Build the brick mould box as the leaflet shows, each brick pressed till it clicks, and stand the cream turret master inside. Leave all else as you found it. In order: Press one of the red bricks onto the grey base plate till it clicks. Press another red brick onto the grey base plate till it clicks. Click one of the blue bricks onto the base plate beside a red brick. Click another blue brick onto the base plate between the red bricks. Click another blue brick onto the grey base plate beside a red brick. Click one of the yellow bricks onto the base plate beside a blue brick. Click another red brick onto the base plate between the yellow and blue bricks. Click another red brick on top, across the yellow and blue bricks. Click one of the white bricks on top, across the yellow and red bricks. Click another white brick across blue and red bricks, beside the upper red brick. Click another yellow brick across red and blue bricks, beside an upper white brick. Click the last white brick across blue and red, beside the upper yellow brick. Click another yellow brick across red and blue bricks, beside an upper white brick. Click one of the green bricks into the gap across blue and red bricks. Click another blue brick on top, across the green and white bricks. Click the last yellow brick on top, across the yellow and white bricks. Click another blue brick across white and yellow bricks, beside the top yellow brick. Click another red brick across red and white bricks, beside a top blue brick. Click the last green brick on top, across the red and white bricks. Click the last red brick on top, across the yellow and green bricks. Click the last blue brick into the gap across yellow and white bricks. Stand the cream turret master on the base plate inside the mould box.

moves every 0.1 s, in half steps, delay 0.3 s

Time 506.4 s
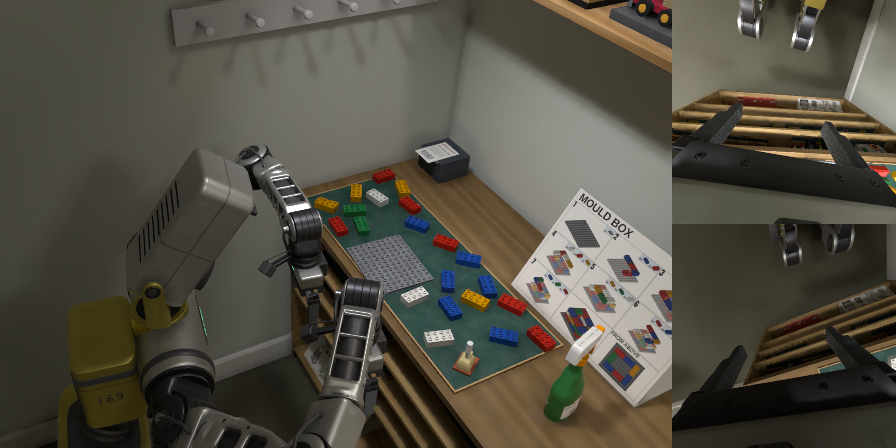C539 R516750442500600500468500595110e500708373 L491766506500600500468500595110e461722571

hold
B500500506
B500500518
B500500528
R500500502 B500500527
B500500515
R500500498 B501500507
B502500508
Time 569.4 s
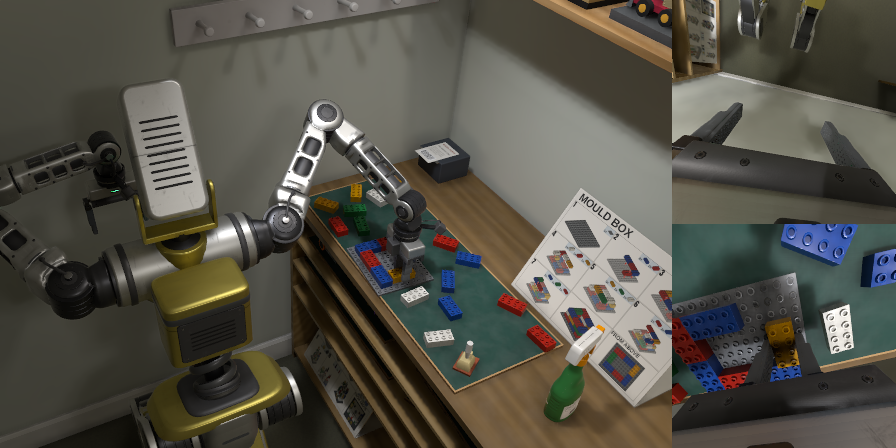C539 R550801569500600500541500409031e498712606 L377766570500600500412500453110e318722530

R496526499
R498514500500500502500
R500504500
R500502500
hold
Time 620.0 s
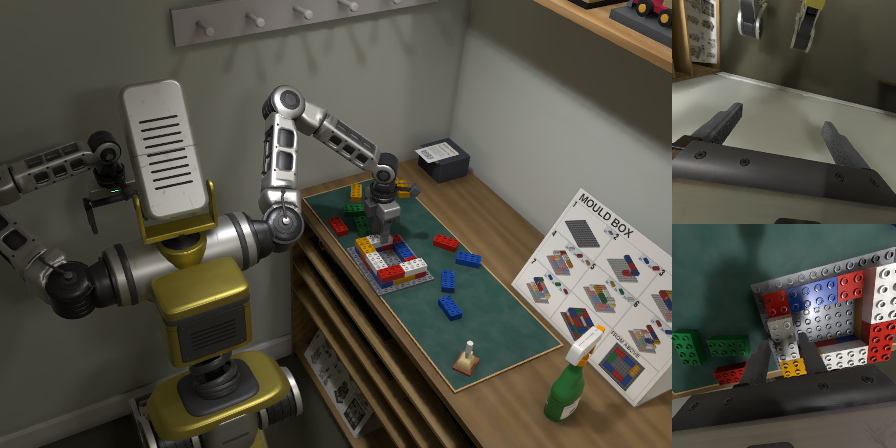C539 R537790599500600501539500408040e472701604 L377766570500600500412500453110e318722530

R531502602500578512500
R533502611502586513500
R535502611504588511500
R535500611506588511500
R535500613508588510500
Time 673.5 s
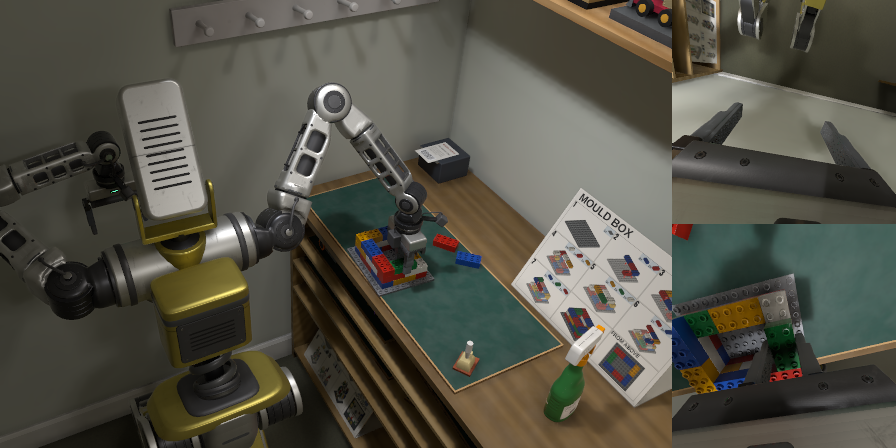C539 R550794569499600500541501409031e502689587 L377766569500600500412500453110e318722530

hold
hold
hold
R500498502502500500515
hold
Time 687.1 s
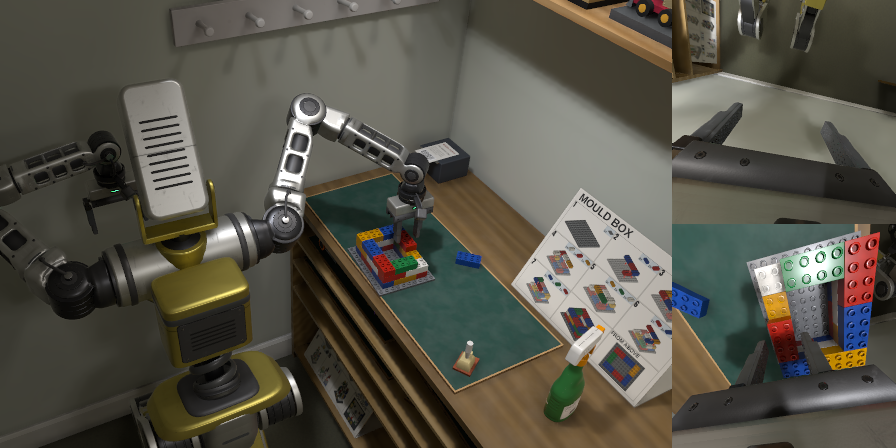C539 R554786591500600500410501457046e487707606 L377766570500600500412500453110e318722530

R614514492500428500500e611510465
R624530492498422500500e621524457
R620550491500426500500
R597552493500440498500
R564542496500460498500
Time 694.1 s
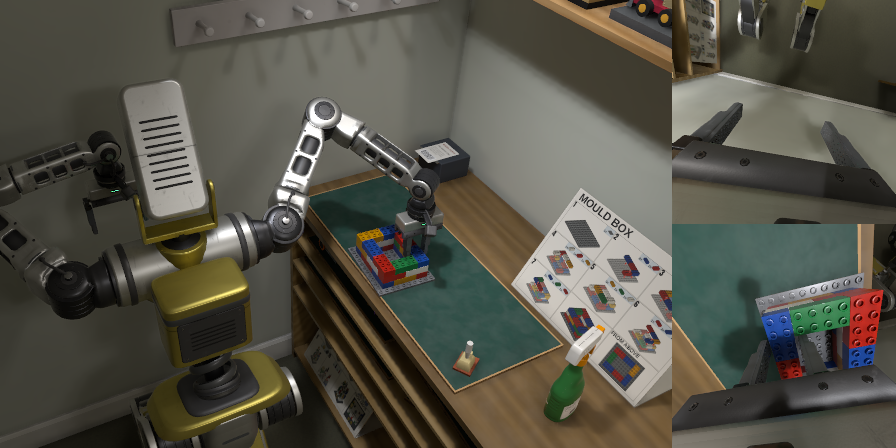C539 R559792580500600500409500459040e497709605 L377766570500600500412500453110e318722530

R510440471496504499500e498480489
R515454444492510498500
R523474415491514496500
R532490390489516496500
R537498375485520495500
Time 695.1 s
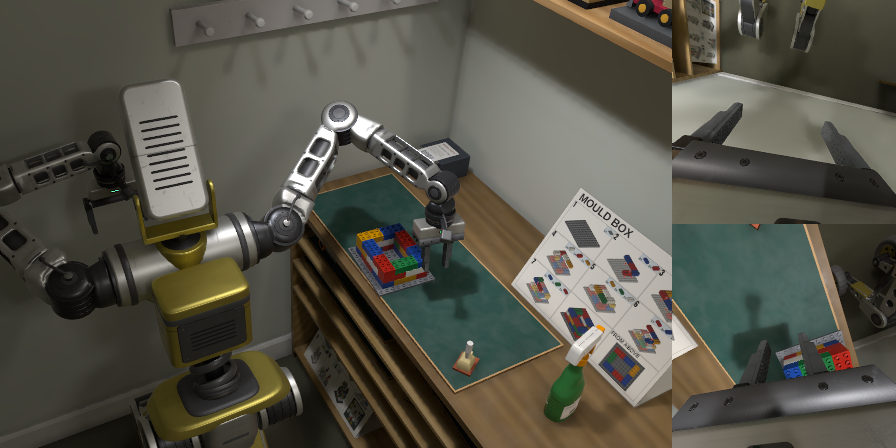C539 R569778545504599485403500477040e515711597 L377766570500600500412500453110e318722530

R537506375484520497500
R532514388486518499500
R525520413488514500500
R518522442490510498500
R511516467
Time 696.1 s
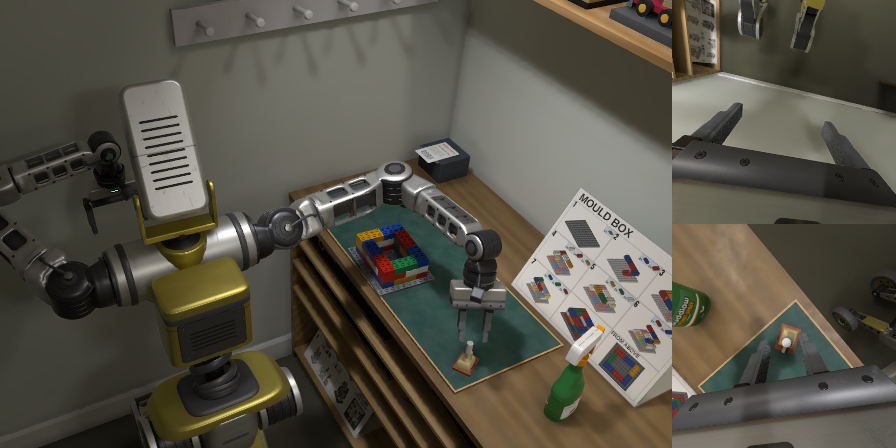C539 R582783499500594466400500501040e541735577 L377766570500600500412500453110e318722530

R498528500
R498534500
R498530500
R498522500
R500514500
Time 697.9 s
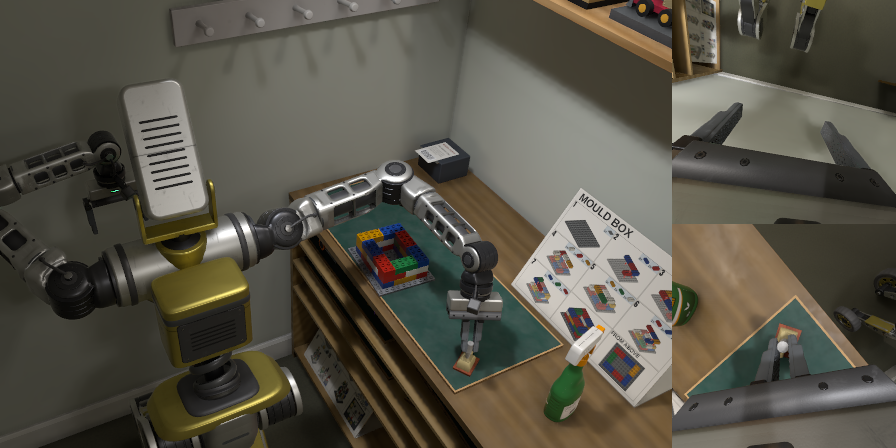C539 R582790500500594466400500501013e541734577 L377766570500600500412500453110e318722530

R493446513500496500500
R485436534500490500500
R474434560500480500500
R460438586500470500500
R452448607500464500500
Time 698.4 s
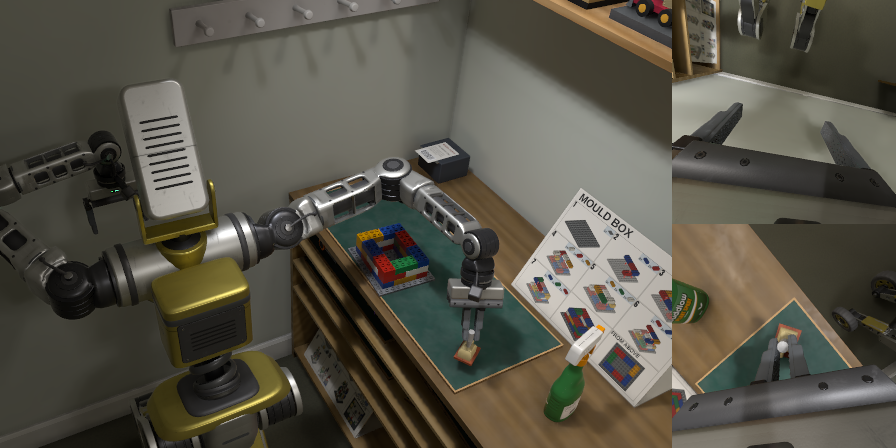C539 R580779503501594466400500497013e538730581 L378766570500600500412500453110e318722530

R448462618500462502500
R447478622500460502500
R445490622502460502500
R445498622502460500500
R445500624502460500500
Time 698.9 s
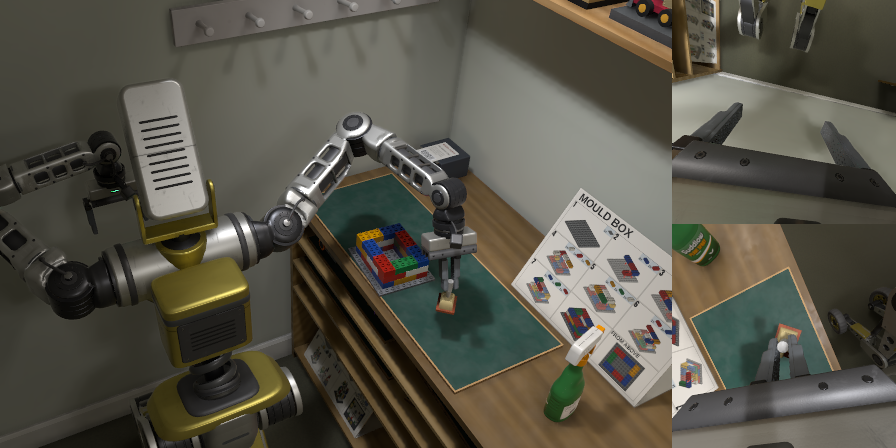C539 R568767531512594468406500466013e511712600 L377766570500600500412500453110e318722530

R447500624500458500500
R447500624500458502500
R450506617502462502500
R455514603502466500500
R464518580502474500500
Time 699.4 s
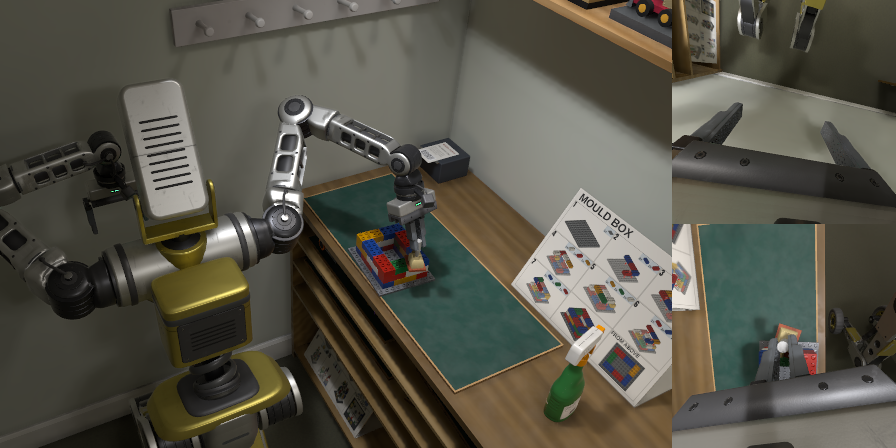C539 R553766563523594474426500433013e476712609 L377766570500600500412500453110e318722530

R477518553502482500500
R488512528502490500500
R496506511
hold
hold
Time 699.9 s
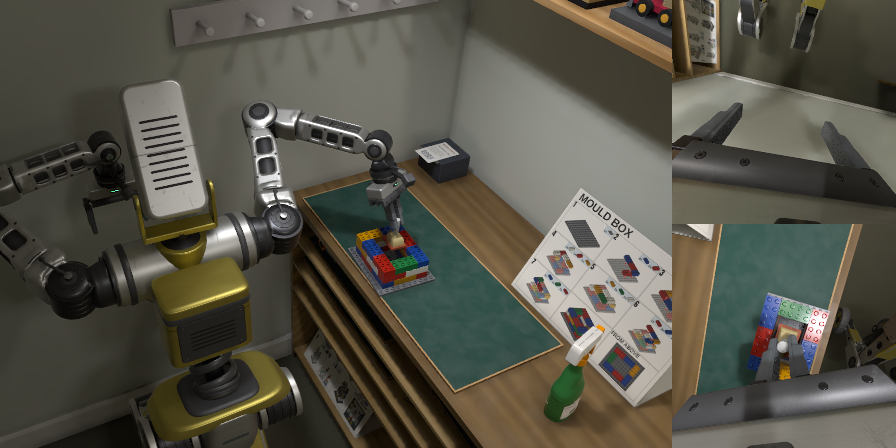C539 R545771582528594480442500419013e460715609 L378766570500600500412500453110e318722530

hold
R496496509
R492494521
R485496536e476504495
R480500547
R482502541
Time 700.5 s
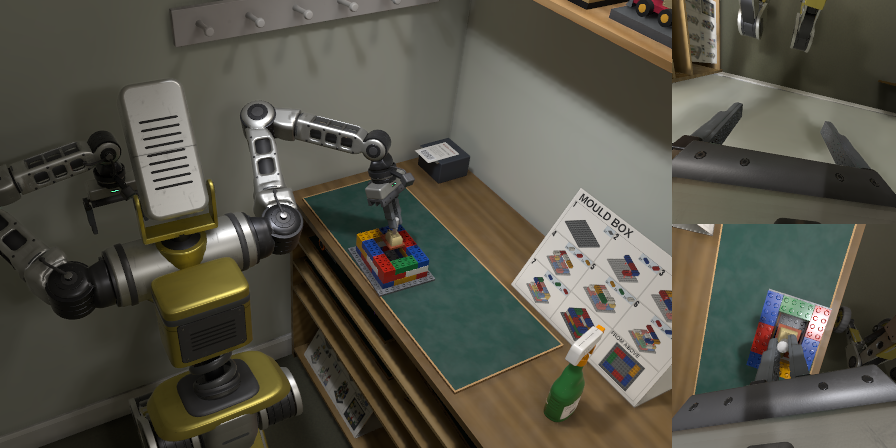C539 R544770583528594480442500419013e458716609 L378766570500600500412500453110e318722530

R488504528500502500500
R493502513
hold
R500500500
R500500500
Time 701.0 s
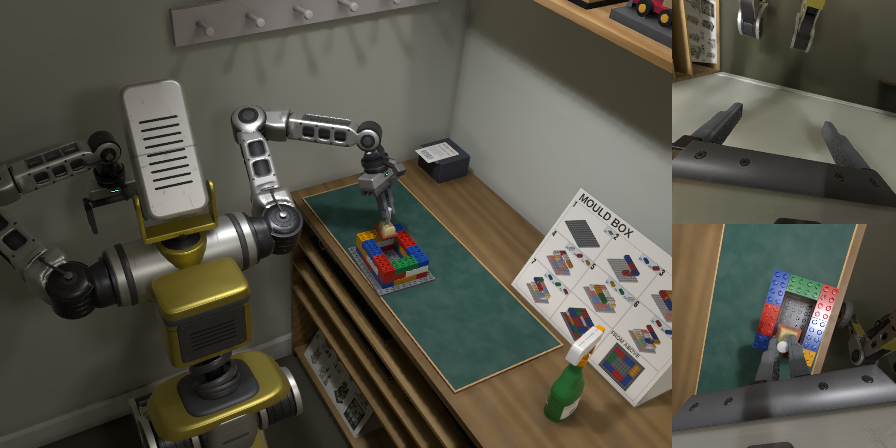C539 R540771593528594480441500419013e453718608 L377766570500600500412500453110e318722530

R500500498
R504498491
R510496480
R518496463
R520498453
R517502456
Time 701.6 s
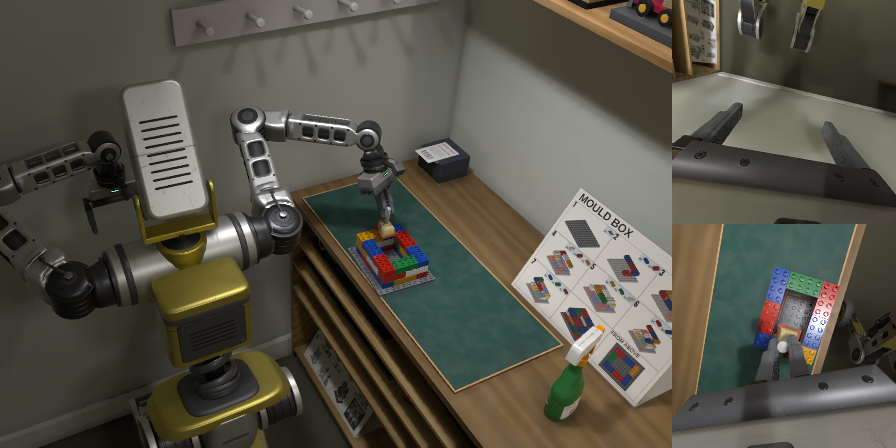C539 R541770592528594480441500419013e454718608 L377766570500600500412500453110e318722530

R512504472
R507502485
hold
hold
hold
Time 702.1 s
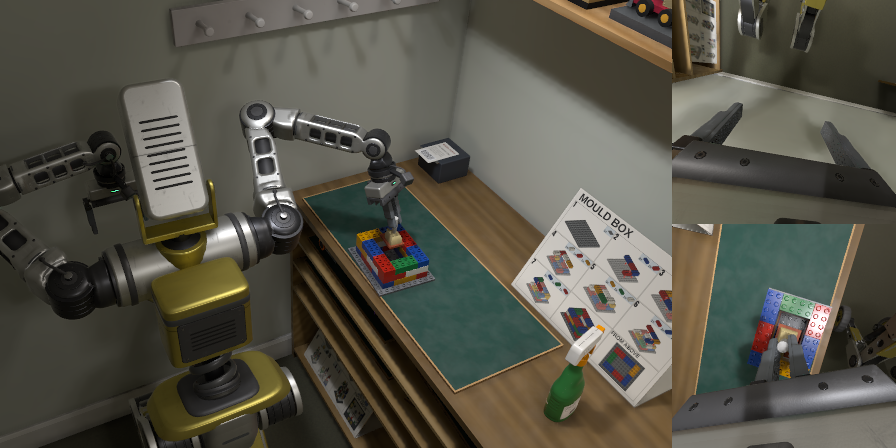C539 R545771582528594480441500419013e460715609 L377766570500600500412500453110e318722530

R493498515
R486498530
R484500538
R485502534
R490500520
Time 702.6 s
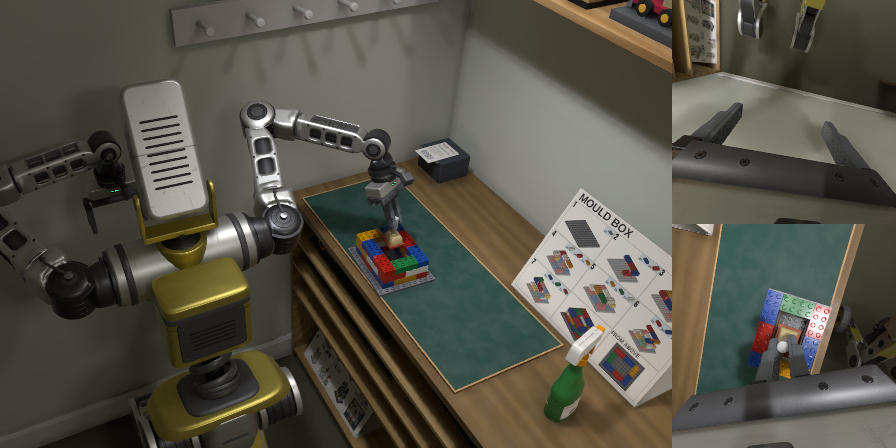C539 R544770585528594480441500419013e458716609 L377766570500600500412500453110e318722530

hold
R500500500
hold
R503500496
R507498485
R512498472
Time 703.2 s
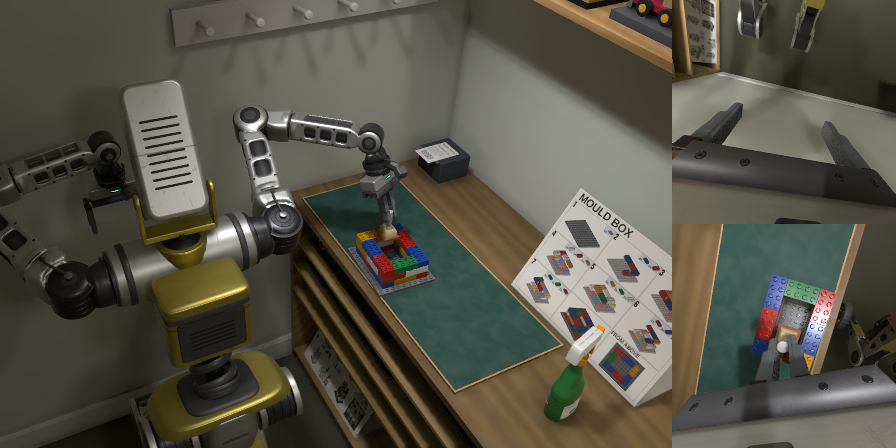C539 R542771589528594480441500419013e455718609 L377766570500600500412500453110e318722530

R515498464
R514500468
R508502479
hold
hold
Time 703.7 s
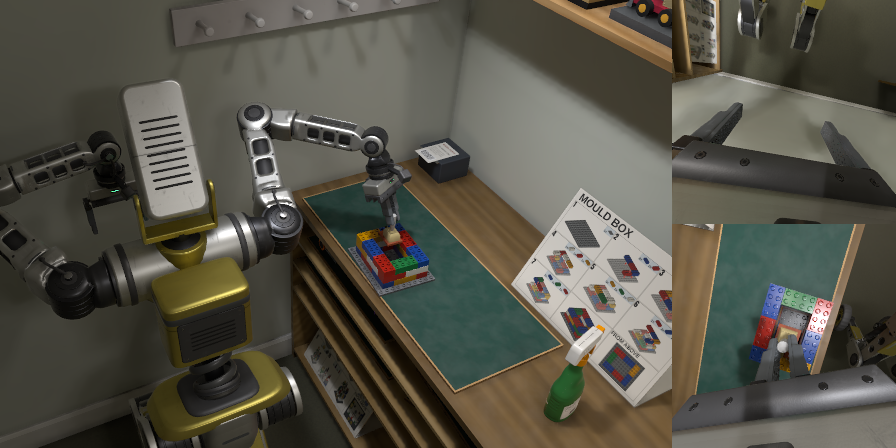C539 R544770583528594480441500419013e459715609 L377766570500600500412500453110e318722530

hold
R495498515
R488498530
R485498536
R486502532
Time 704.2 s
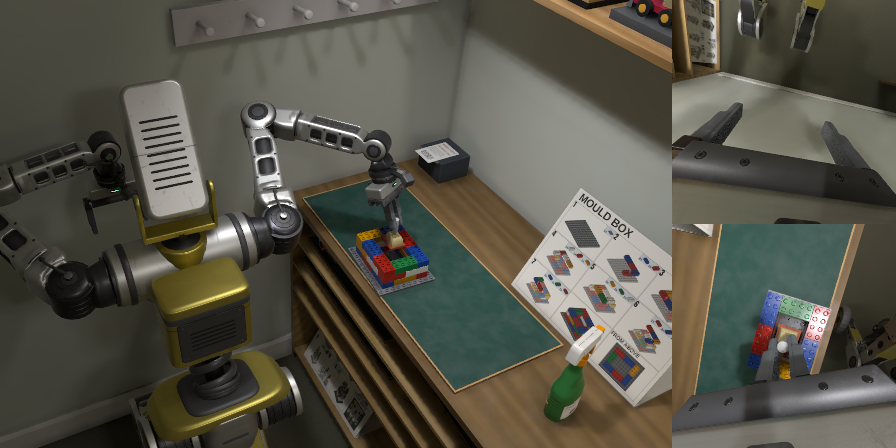C539 R545771583528594480441500419013e459715609 L378766570500600500412500453110e318722530

R490502520
hold
hold
hold
R504500491
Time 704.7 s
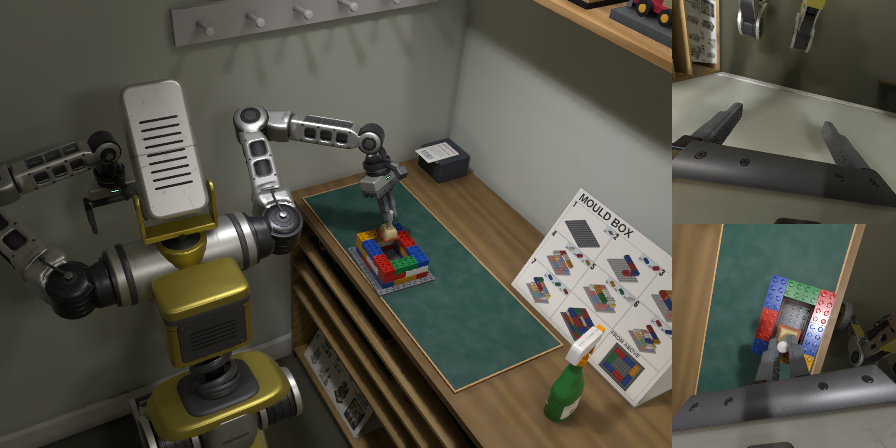C539 R542771589528594480441500419013e455718609 L377766570500600500412500453110e318722530

R507500483
R511502476e517482497
R513506474e518484500
R511512476e516496503
R508520479
R504532489
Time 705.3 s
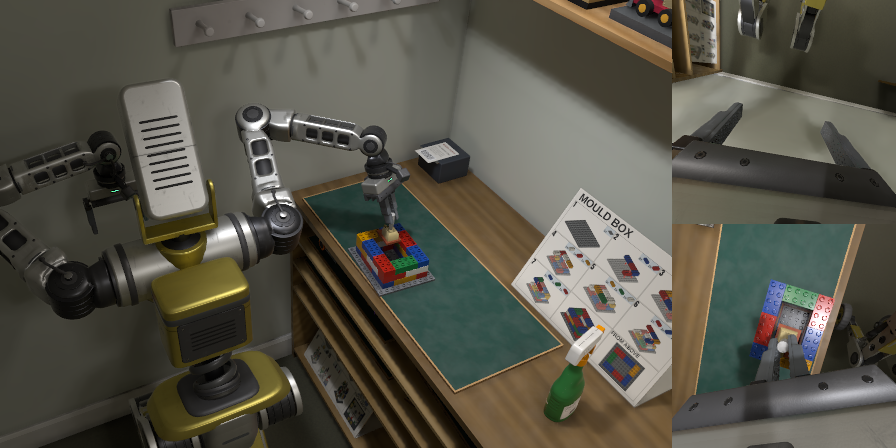C539 R543771585528594480441500419013e458715609 L377766570500600500412500453110e318722530

R503542495
R500546498
R500546500
R500540502
R500532500
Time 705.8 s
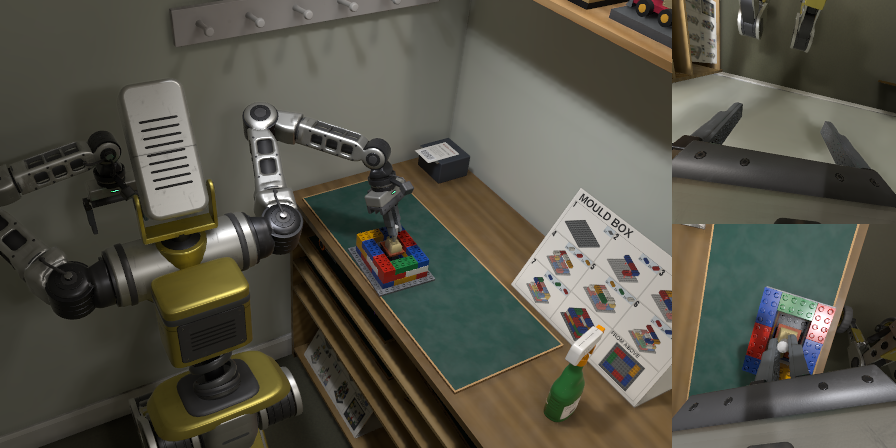C539 R545779582528594480441500419013e461718610 L377766570500600500412500453110e318722530

R500520500
R500512500
hold
hold
hold
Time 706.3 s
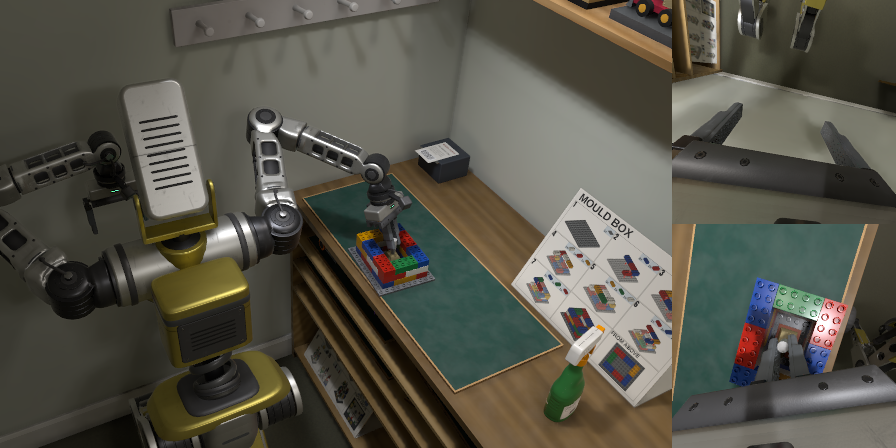C539 R545788582528594480441500419013e462721612 L377766570500600500412500453110e318722530

R498502500500498502527
hold
R500502500
hold
hold
hold
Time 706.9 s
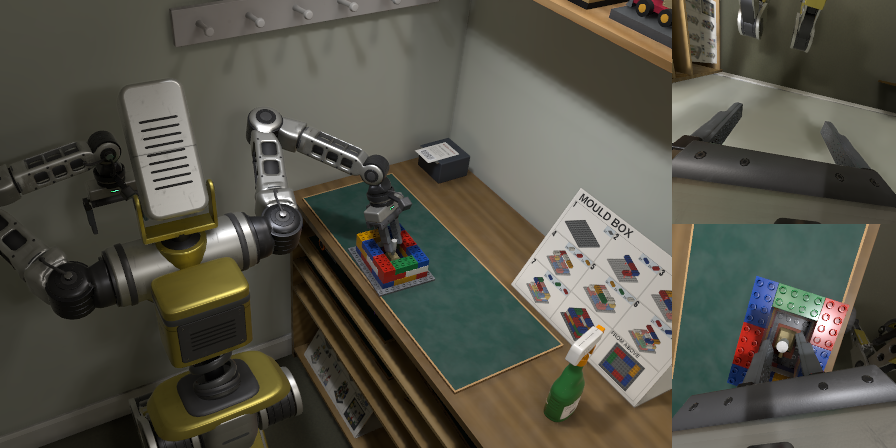C539 R545788582528594480442500419040e462721612 L377766570500600500412500453110e318722530

R500494500
R500486500
R500470500
R500452500
R500442500
R500436500
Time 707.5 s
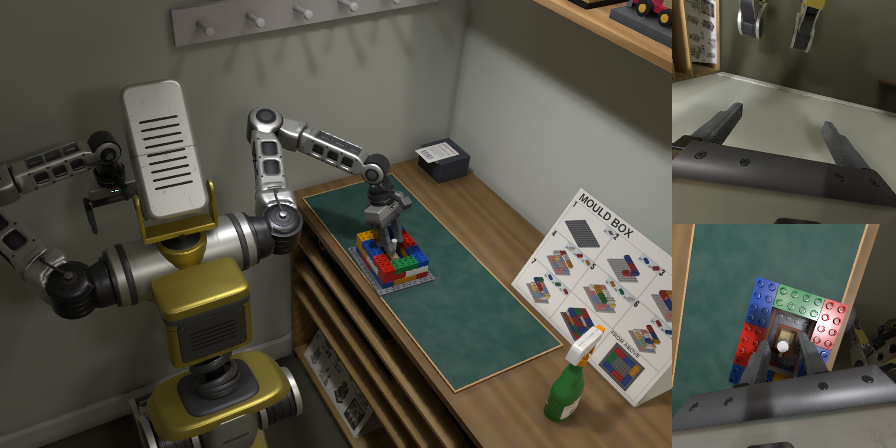C539 R545786582527594480442500418040e462720611 L377766570500600500412500453110e318722530

R500444500
R500460500
R500478500
hold
hold
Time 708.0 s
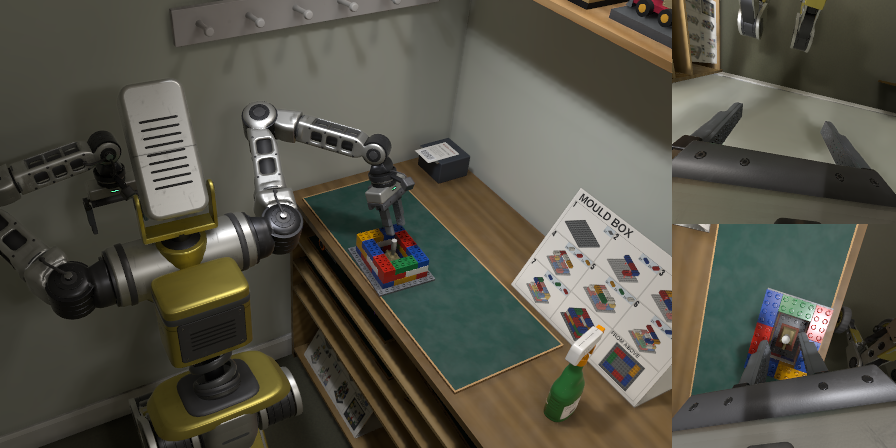C539 R545771582528594480442500418040e460715609 L377766570500600500412500453110e318722530

hold
R493494495500502500540
R484486489500500500540
R473478484500500500540
R463472478500500500538e463486482
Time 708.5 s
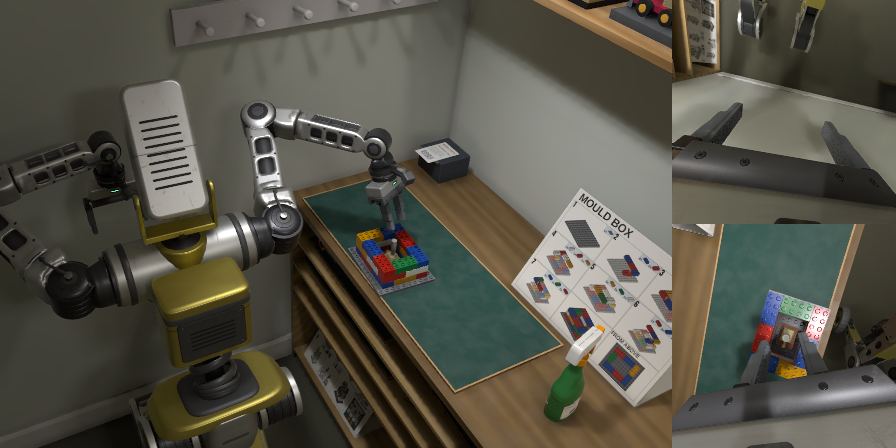C539 R545769581527594480442500419041e459715609 L378766570500600500412500453110e318722530

R458468475
R458468475
R467476481
R478484487
R491492494
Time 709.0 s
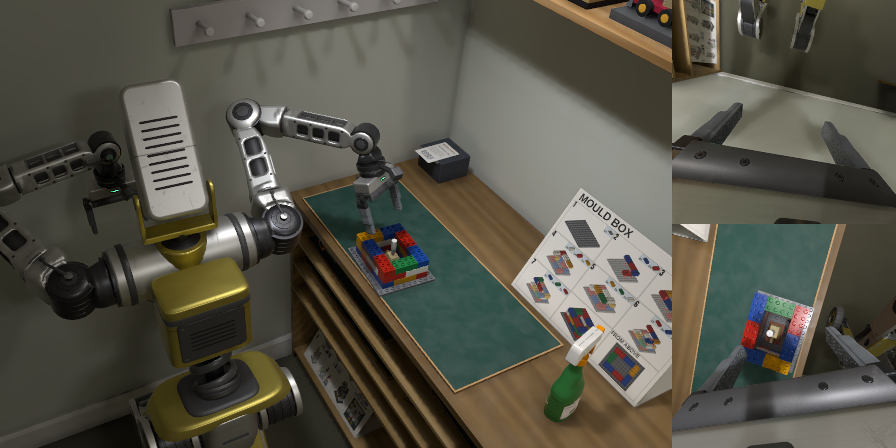C539 R535762576528594480442500419110e450712604 L377766570500600500412500453110e318722530

hold
hold
hold
hold
hold
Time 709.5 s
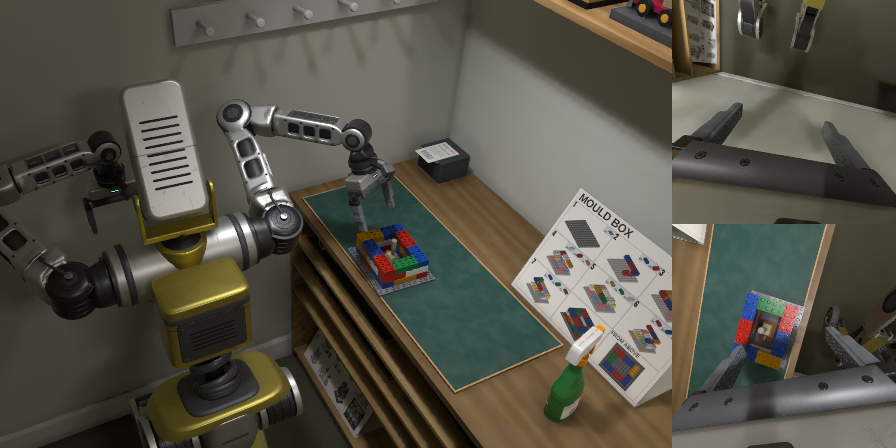C539 R532759574528594480442500419110e447711603 L377766570500600500412500453110e318722530

hold
hold
hold
hold
hold
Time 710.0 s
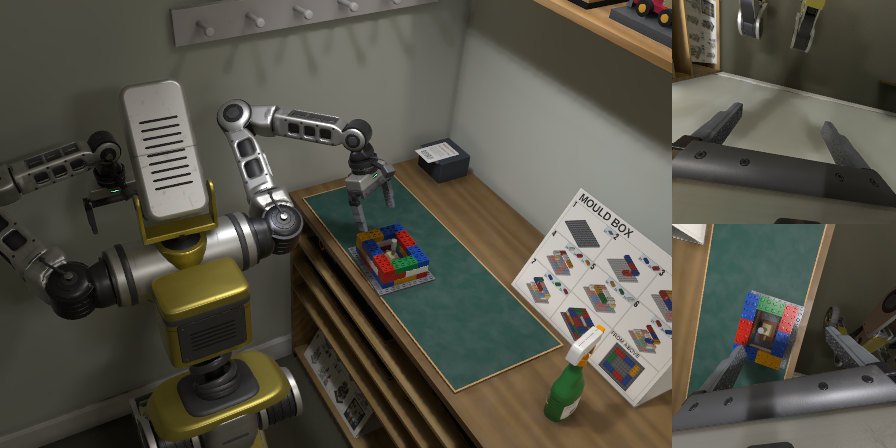C539 R532760574527594480442500419110e447711603 L377766570500600500412500453110e318722530

hold
hold
hold
hold
hold
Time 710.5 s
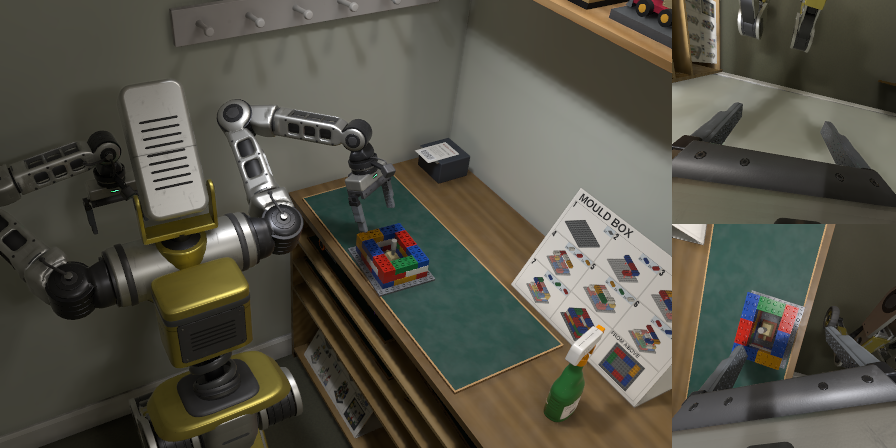C539 R532760574527594480442500419110e447711603 L377766570500600500412500453110e318722530

done
